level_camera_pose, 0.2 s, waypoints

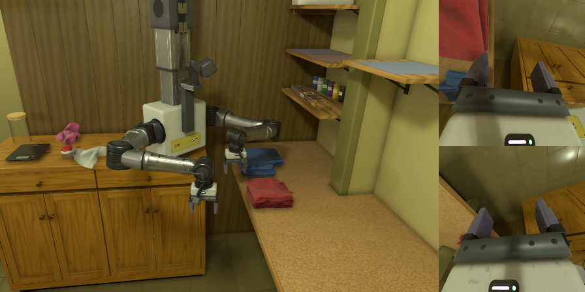R -48 718 1067, 0 100 0, -100 0 4, 81. L 88 717 1397, 0 100 0, -99 0 -13, 80. Base. Camera 891, 1 39 92, 100 -2 0
R488679517500600500400500504081 L522679599500600500401500487080 B500500500

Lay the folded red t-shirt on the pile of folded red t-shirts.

done
